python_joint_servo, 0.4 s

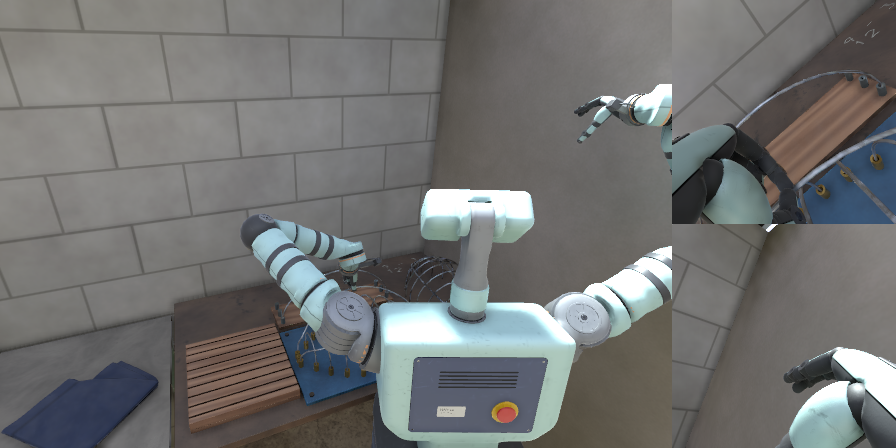R joints 136 98 -60 90 -118 99 -160, 378 -352 687, 62 35 -70, 78 -28 55, 81, tips 13 -10 103, 18 89 104, 3 90 105. L joints 110 72 -110 125 -136 70 -89, 467 198 147, -3 -18 -98, -93 -35 9, 0, tips 14 -33 90, 16 -43 91, 5 -38 52. Torso joints 290. Base. Camera -548 240 827, 92 1 -40, 1 -100 0
right.servo_j([2.382, 1.702, -1.044, 1.572, -2.056, 1.726, -2.787])
right.gripper.move(0.081)
right.move_thumb(0.013, -0.010, 0.103)
right.move_index(0.018, 0.089, 0.104)
right.move_middle(0.003, 0.090, 0.105)
left.servo_j([1.927, 1.252, -1.924, 2.181, -2.381, 1.222, -1.560])
left.gripper.move(0.000)
left.move_thumb(0.014, -0.033, 0.090)
left.move_index(0.016, -0.043, 0.091)
left.move_middle(0.005, -0.038, 0.052)
torso.move(0.290)
base.move(0.000, 0.000, 0.000)

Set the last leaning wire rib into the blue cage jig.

left.servo_j([1.895, 1.242, -1.930, 2.170, -2.413, 1.203, -1.541])
left.move_thumb(0.019, -0.052, 0.076)
left.move_index(0.020, -0.027, 0.078)
left.move_middle(0.005, -0.038, 0.053)
